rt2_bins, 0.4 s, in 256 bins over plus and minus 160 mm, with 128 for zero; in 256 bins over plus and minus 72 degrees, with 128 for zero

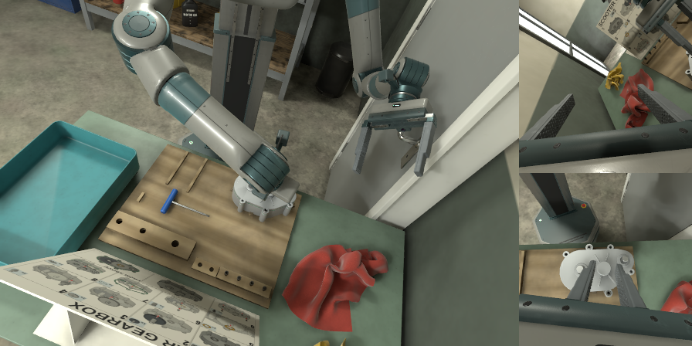R 603 66 103, -43 26 -86, 53 85 -1, 40. L 643 289 268, 88 -32 -36, -48 -55 -68, 128. Base. Camera 1041 -102 757, -58 17 -79, 4 98 18

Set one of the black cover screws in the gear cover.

0 184 102 129 130 128 58 176 128 128 128 128 128 128 0 128 128 128
